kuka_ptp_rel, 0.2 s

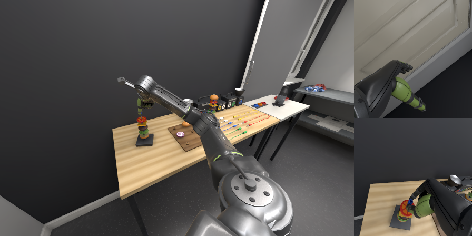R joints 73 51 -45 90 41 -96 81, 603 -388 213, 31 19 -93, 56 -83 2, 4, tips 16 29 124, 17 54 126, 6 44 70, -10 41 61, -21 40 55. L joints 60 30 -9 141 -5 -103 109, 454 289 475, 96 -25 12, -23 -96 -16, 96, tips 15 12 123, 21 -106 124, 4 -106 125, -13 -107 122, -28 -104 102. Torso joints 379. Base. Head -50 31. Camera 80 -70 521, 55 -66 -52, -77 -64 0

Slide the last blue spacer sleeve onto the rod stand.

R: PTP_REL {A1 -0.37, A2 -0.01, A3 -0.04, A4 0.05, A5 -0.15, A6 0.30, A7 0.18}
R: GRIP(0.0)
